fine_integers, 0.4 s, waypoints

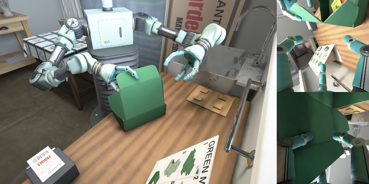R 551 -30 976, 54 78 -32, -66 63 41, 55, tips 0 -35 146, 31 18 146, -33 14 147. L 611 150 1019, 17 -81 -56, -43 45 -78, 105, tips 0 61 147, 52 -30 147, -52 -30 147. Base. Camera 1099 -219 1362, -74 29 -60, 37 93 0
55123,-2983,97637,-5210,19495,9373,5523,0,-3536,14635,3067,1802,14645,-3314,1384,14712,61108,15010,101924,7278,-26246,14386,10508,0,6118,14694,5215,-3006,14712,-5214,-3017,14706,0,0,0

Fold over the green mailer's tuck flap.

55209,-4084,100040,-4705,20387,9378,5851,0,-4248,14801,3078,1840,14653,-2621,2054,14561,61126,14969,101899,7274,-26241,14383,10558,0,6057,14692,5255,-3016,14708,-5230,-3030,14704,-10,7,3
